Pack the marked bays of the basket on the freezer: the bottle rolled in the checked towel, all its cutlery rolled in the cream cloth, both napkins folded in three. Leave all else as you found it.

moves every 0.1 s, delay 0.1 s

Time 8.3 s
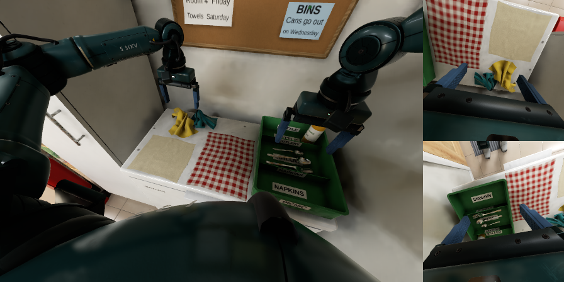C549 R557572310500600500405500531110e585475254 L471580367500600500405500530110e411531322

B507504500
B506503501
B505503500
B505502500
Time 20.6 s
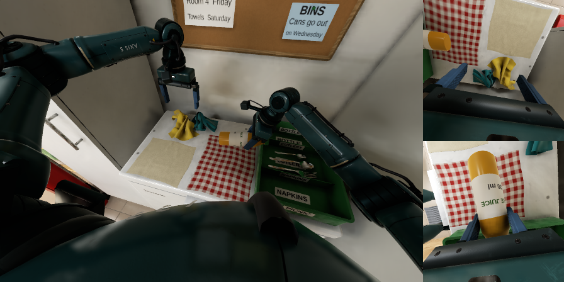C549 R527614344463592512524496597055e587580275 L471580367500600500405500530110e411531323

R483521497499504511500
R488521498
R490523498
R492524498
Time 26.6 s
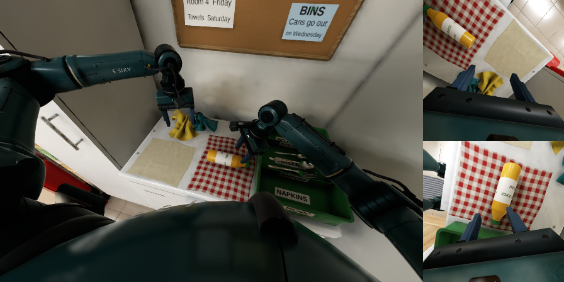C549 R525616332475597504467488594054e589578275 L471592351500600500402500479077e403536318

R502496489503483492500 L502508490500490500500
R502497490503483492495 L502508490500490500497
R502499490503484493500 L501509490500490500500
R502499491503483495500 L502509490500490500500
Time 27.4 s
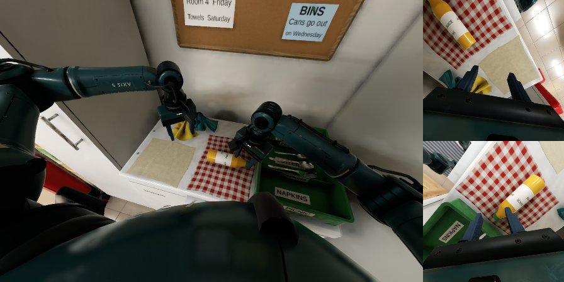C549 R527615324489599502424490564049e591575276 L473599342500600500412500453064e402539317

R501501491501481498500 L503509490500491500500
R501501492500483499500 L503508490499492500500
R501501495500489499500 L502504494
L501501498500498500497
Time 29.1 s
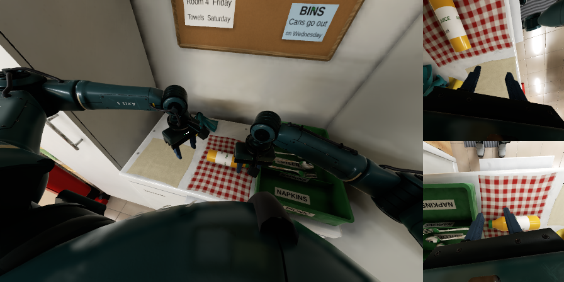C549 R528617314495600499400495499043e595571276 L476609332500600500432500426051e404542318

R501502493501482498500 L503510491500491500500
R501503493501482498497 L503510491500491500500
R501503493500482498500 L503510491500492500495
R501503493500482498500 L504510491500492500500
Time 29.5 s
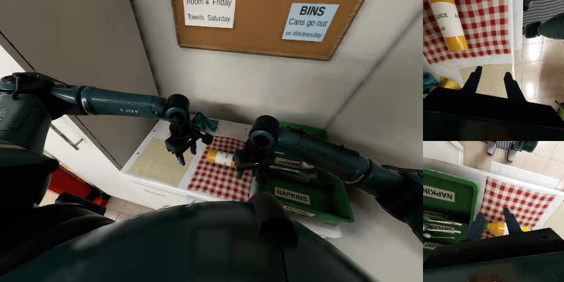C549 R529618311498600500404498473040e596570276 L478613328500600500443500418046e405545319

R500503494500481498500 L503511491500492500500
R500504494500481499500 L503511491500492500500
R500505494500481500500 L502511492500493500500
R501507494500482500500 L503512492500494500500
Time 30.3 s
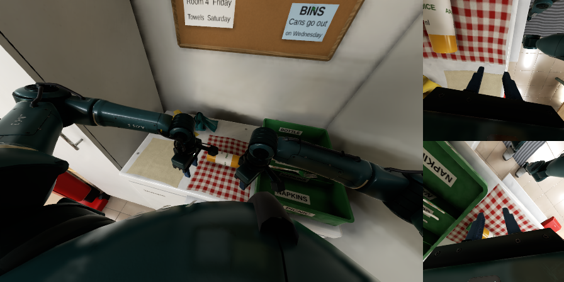C549 R529623306500600500432500427040e598569275 L480623321500600500459500409042e408551320

R500514495500482500500 L502514492499494500500
R500515495500482500500 L503515493500495500500
R500515496499481499500 L503515493500495500500
R501515495499481499500 L502515493500494499500
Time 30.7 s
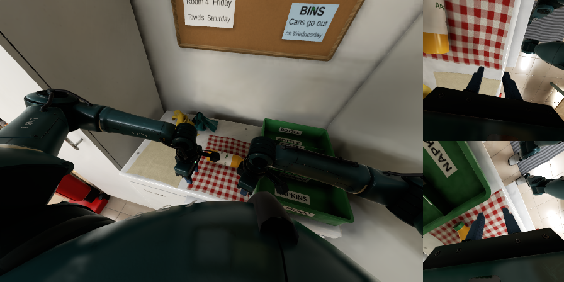C549 R529630304500600500457500410040e599570274 L481630317500600500468500405042e409555320

R500514496500483500500 L502514493500495499500e504505501
R500509497500489500500e502499500 L501509496500497500500e504502502
Re501497501 L501503499
hold
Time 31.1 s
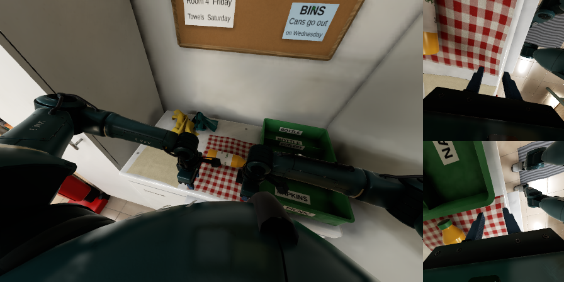C549 R529633302500600500473500404040e599570274 L482633316500600500472500404042e411556320

hold
R500507501 L500506502
R500513501 L501512505
R500516500500500501500 L502516506
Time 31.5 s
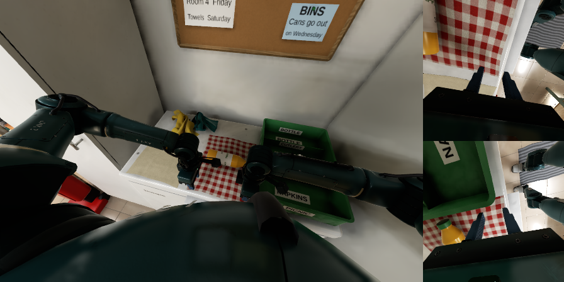C548 R529635303500600500472500404040e598571274 L482635316500600500472500404042e411557320

R500515500 L502515506
R500515500501500500500 L502515505
R499514500 L502514505
R499509500 L501509504
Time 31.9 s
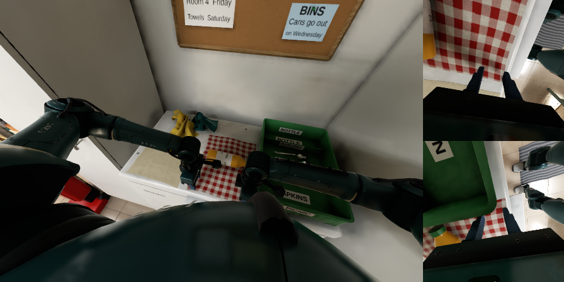C549 R529642302500600500472500404040e597574273 L483642319500600500472500404042e413560320

hold
hold
hold
R501501500 L500501500
R501502500 L500502500
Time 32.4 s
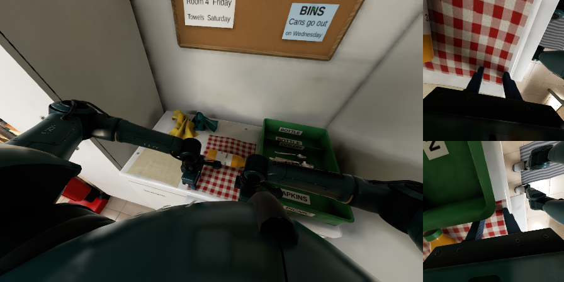C549 R529643302500600500472500404040e597574272 L483643320500600500472500404042e414560320

R500503500 L500503500
R500503500 L500503500
R500503500 L500503500
R500503500 L500503499500500500497
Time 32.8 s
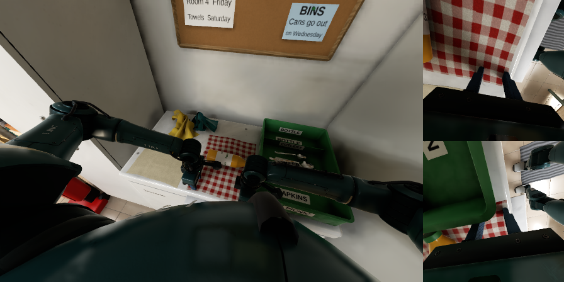C549 R529644303500600500472500404040e597575272 L483644320500600500472500404042e414561320

R500504501
R500504501 L500503499
R500504500
hold
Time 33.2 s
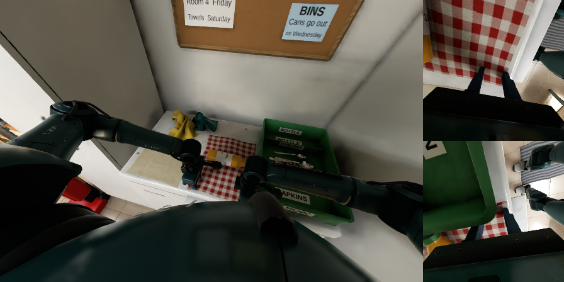C548 R529645303500600500472500404040e597575272 L483644320500600500472500404039e414561320

R500503500
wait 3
R500502501500500500493 L500503500500500500495
R501502502 L500503501
R501503504501500500490 L501503503499500500492
R501502504501500500494 L501503504
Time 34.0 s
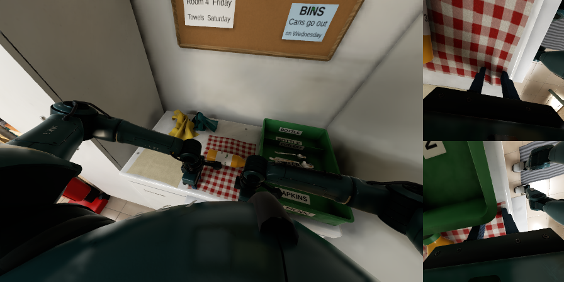C548 R529645303500600500473500404030e597575272 L483644320500600501472501404030e414561321

R502503504500500500490 L501503504500500500494
R502503504 L500503504
R502502504500501500495 L500502504500500500494
R502503505 L500503504
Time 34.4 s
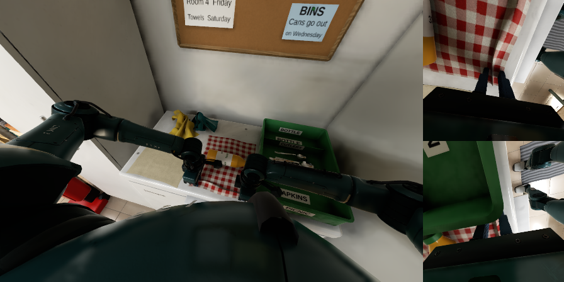C548 R529645305499600500473500404016e597575273 L484644322500600500472500404018e415561321

R502503505500500499494 L501503504500500500494
R502503504 L501503504
R502502504501500500495 L500503504500500500495
R502503504501500500495 L500503505500500500495
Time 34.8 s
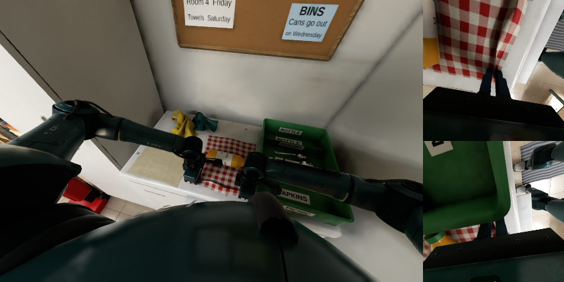C548 R530645306500600500472500404005e596575273 L484644323500600500472500404007e415561321

R502503504
hold
L499503502
hold
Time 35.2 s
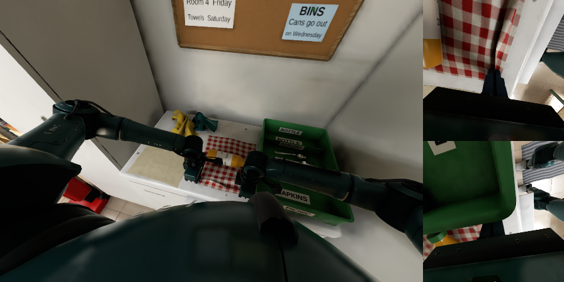C548 R530645307500600500472500404002e596574273 L485644324500600500472500404003e415561321

hold
hold
R502496501 L499497502
R502490502 L499491503
R502486504 L500486504
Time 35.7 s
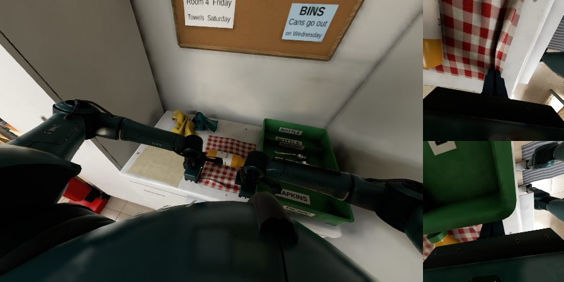C549 R530644307500600500472500404002e597574273 L485643324500600500472500404003e415560321

R501485505499500500500 L501485505500499500500
R502484505 L502484506
R502483507 L502484507
R502482508 L502483508
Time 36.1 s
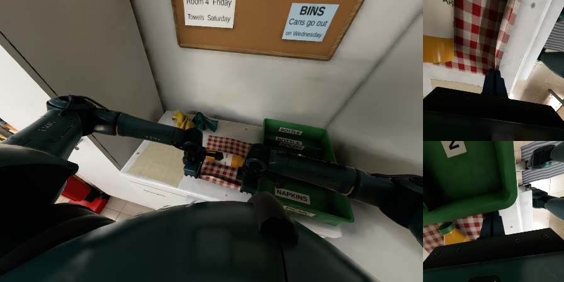C549 R531638309500600500472499404002e598570275 L485636326500600500473500404003e414557322

R503482509500500499500 L502482509
R503483511 L503482512
R504484513 L503484513500500501500
R504486513499500500500 L504486514499500501500
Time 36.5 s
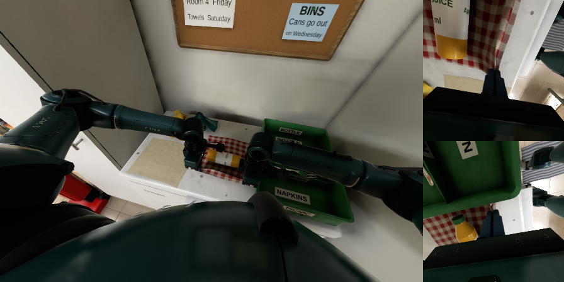C549 R532630313500600500472500404002e597567277 L486629330500600500473500404003e414553323

R505487514498500501500 L505488514498500501500
R505488515497500501500 L504489516497500501500
R505488517497500501500 L505489518497500501500
R505489520497500501500 L505490520497500501500
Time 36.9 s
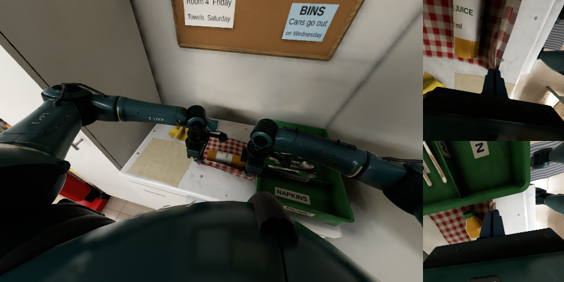C549 R534625320499600497472497404002e596564279 L488624336499600497473497404003e417551324

R506491520497500501500 L506491521497500501500
R506494520497500501500 L506494521497500501500
R506496519497500501500 L506497520497500501500
R506500519496500501500 L505500520497500501500
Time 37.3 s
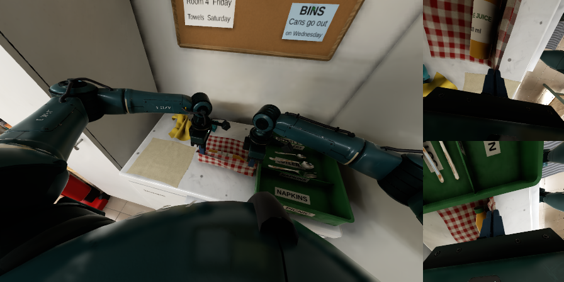C549 R536621328498600492473492404002e593562282 L490620345498600492473492404003e423550327

R506502519496500501500 L505502520497500501500
R506504519496500501500 L505504519497500501500
R506504519496500501500 L505505519496500501500
R505505517496500501500 L505506517496500502500
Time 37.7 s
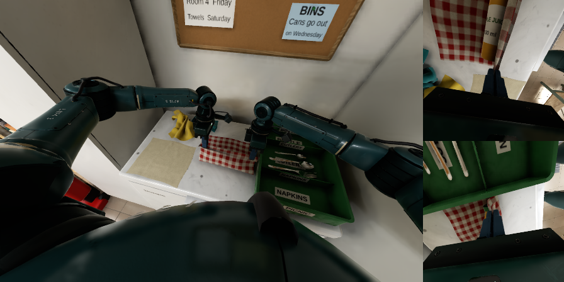C549 R539622336496599486473486405002e587561285 L493621353497599487473486405003e430551328

R505506515497500501500 L504507515497500502500
R504507512497500501500 L503508513497500501500
R503508510497500501500 L503508511497500501500
R502509509496500500500 L502508510497500501500
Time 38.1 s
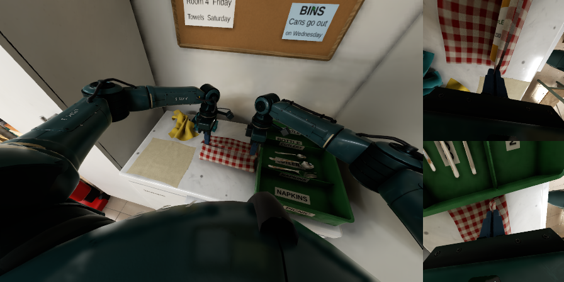C549 R540625342494598481473480406002e580561288 L494624359495598481474480406003e437553329

R503510508496500500500 L502509509497500501500
R502511507497500501500 L502511507497500501500
R502511505497500501500 L501511505497500501500
L501507503498501501500
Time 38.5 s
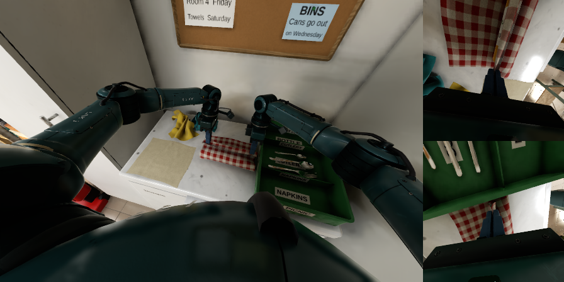C549 R541629345493597476473475407002e572562290 L495628362494597476474475407003e443556329

R500502501
R500500500500500500500
R500500500
hold
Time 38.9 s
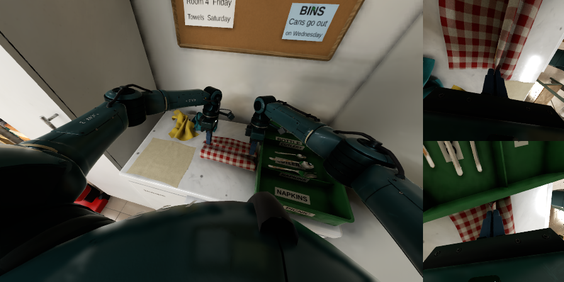C549 R541630346493597475473474407002e571562291 L495629363493597475473474407003e445556329

R500501500
R501503502 L500503502
R501506503500500500504 L500506503500500500504
R501506504 L501507504
R502505504500500500507 L501505504500500500507
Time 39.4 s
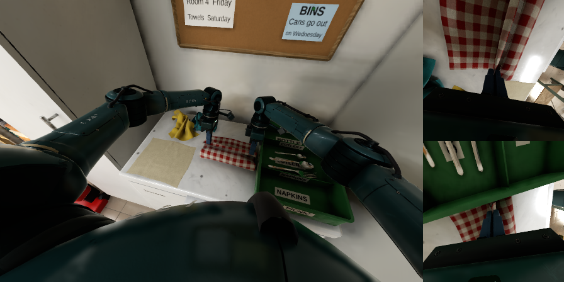C549 R542632347493597475473474407003e569562291 L495631364493597475474474407003e446557329

R501503504 L502503504
R501502504500500500507 L501502504500500500507
R501502504501500500500 L502502504
R501501505502500499512 L502501504502500500512
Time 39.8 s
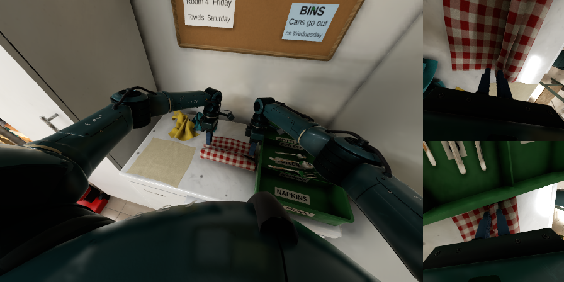C549 R542633348493597475473474407017e565562292 L496632365493597475474474407017e449558329

R502500507505500498500 L502500506506500499500
R503499508509500497509 L502499508509500497509
R503497506510500497500 L501497506509500497500
R501495504508500498500 L501495504508500498500
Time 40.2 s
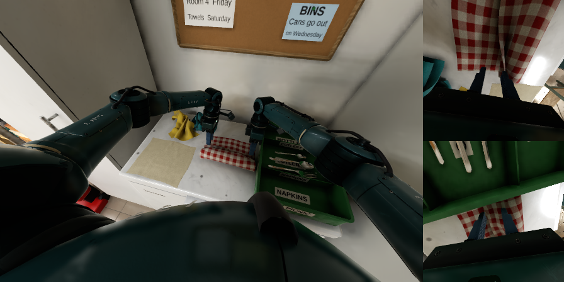C549 R543633351496599484473483405035e571562290 L497632368495599484473483405035e445557329

R500491503506500499500e517494498 L501491503506500498500
R501488502505500499503 L501487502505500498503
R501483501505500498500 L501483501505500498500
R500480501505500498500 L500480501505500498500
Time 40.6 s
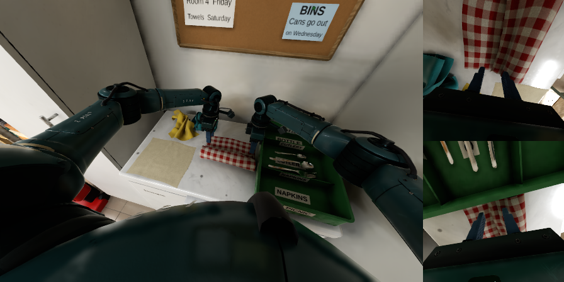C549 R543629352498600492472492404038e578559289 L497627369498600493473492404038e440554329

R500476501506500499500 L500476501505500498500
R500476501505500499500 L500476501505500499500e490484502
R501484501 L500485501
R500494501501500500503 L501494500501500500503
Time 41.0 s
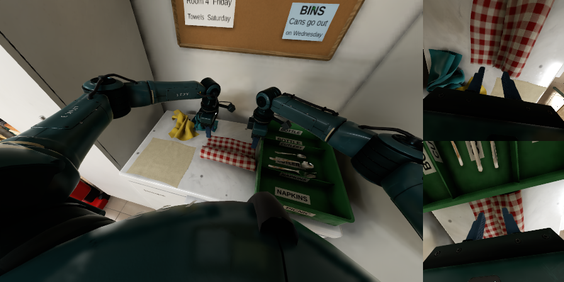C549 R543619353500600500472500404038e583556289 L497618369500600500473500404038e435548330

R500500500500500500500 L500500500
hold
hold
hold
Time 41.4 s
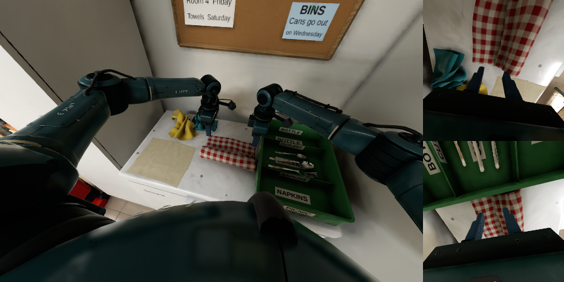C549 R544619353500600500472500404041e583555289 L497617369500600500473500404041e435548330

R506498497501500500500 L501500496501506500500
R512495494502500499505 L502500491502513500503
R516493493502500499500 L502500489503517500500
R515493493502500499504 L503500489503517500503
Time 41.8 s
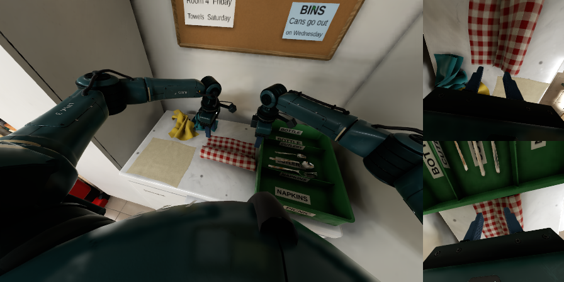C549 R547617351501600502473502404046e588555287 L498617367500600503458503409044e433548330

R514494494 L503500489503516500500
R514495494502500500503 L503500489502516500500
R513495493502500500500 L503501488503517500500
R513495493502500499503 L504501488503517500504
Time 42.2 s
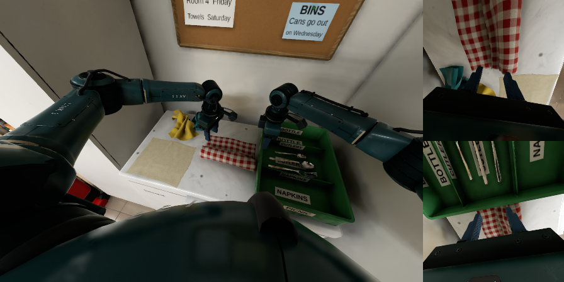C549 R553615348501600505472505404052e595554283 L499618362501600507438506422047e431547329

R512495494502500499500 L504501488503517500500
R511495494502500499503 L504500489503516500503
R510496494502500499500e512493493 L504500489503516500500
R510496494502500499503e511494493 L504500489503516501500
